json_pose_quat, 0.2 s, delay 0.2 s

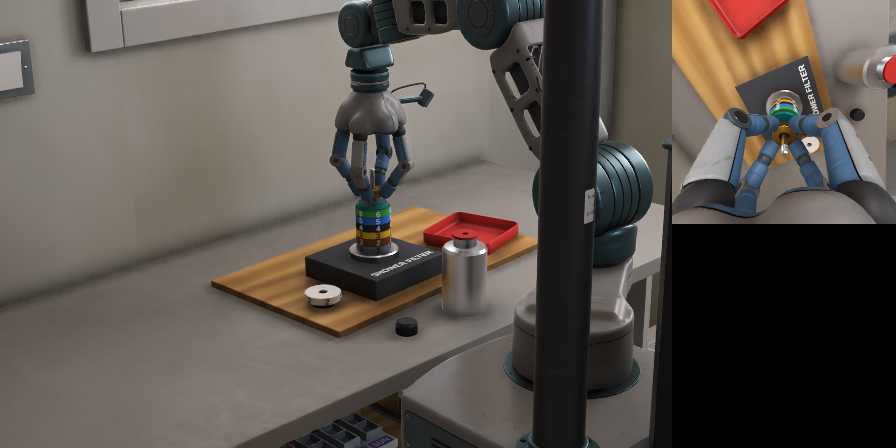R 596 -152 163, 0 0 -100, -48 88 0, 24, tips 0 -22 156, 22 0 156, 0 21 156, -21 0 156. Base. Camera -704 939 702, 74 -58 -33, -62 -78 -3
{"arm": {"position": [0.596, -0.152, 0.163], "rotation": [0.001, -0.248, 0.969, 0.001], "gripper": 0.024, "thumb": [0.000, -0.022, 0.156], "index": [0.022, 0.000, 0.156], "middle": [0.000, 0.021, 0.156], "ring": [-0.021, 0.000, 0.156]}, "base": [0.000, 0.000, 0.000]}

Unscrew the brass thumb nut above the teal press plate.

{"arm": {"position": [0.595, -0.152, 0.161], "rotation": [0.001, -0.268, 0.963, 0.001], "gripper": 0.011, "index": [0.021, 0.000, 0.156], "ring": [-0.020, 0.000, 0.156]}}
